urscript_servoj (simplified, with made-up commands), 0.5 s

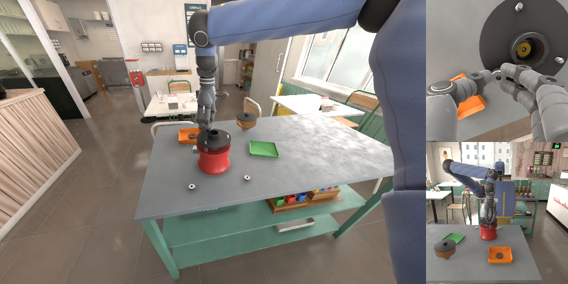R joints 128 24 -110 103 -79 32 14, 725 -64 1026, 0 0 -100, -88 48 0, 11, tips 0 -18 176, 15 14 177, -15 17 177. Torso joints 502. Camera 144 -15 1335, 82 -10 -57, -12 -99 0
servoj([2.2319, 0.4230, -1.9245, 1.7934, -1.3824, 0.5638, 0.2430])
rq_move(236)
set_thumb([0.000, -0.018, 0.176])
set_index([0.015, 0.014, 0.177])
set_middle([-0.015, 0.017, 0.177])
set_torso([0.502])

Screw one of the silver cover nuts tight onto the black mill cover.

servoj([2.2498, 0.4230, -1.9472, 1.8096, -1.3576, 0.5685, 1.1623])
rq_move(255)
set_thumb([0.000, -0.010, 0.173])
set_index([0.015, 0.013, 0.176])
set_middle([-0.015, 0.009, 0.175])
set_torso([0.503])
